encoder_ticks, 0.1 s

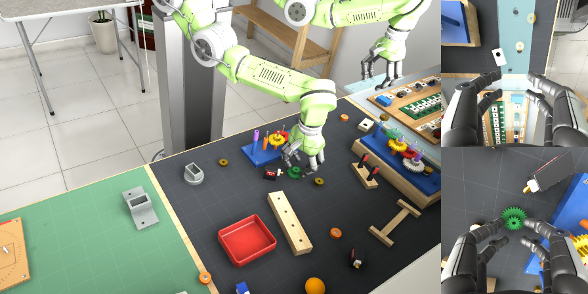R joints -23 19 19 53 42 -111 -137, 530 24 23, -3 10 -99, -96 -28 0, 30, tips 19 -23 146, 18 23 146, -18 18 145, -18 -18 145. L joints 30 -15 62 66 61 -148 30, 427 397 148, 0 -1 -100, -100 1 0, 38, tips 19 26 146, 18 -27 146, -18 -27 146, -18 26 145. Torso joints 731. Base. Camera 952 -526 688, -61 39 -69, 50 87 6
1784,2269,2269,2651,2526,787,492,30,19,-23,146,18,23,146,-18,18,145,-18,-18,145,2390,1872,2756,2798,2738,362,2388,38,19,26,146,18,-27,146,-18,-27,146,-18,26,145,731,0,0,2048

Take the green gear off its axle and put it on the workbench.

1784,2268,2272,2653,2529,782,495,34,19,-23,146,18,27,146,-18,23,146,-18,-23,146,2390,1872,2757,2798,2738,361,2389,23,19,4,138,18,7,131,-18,8,131,-18,-7,132,731,0,0,2048
